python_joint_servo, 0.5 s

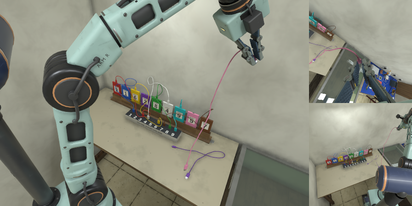R joints 15 2 -7 61 0 76 -84, 514 -197 660, 61 -25 -75, 66 -38 65, 11. Torso joints 346. Base. Camera -33 -328 865, 57 53 -62, 70 -71 3
arm.servo_j([0.262, 0.027, -0.130, 1.066, 0.004, 1.333, -1.469])
arm.gripper.move(0.011)
torso.move(0.346)
base.move(0.000, 0.000, 0.000)

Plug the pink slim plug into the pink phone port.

arm.servo_j([0.265, 0.055, -0.133, 0.998, 0.013, 1.418, -1.446])
arm.gripper.move(0.000)
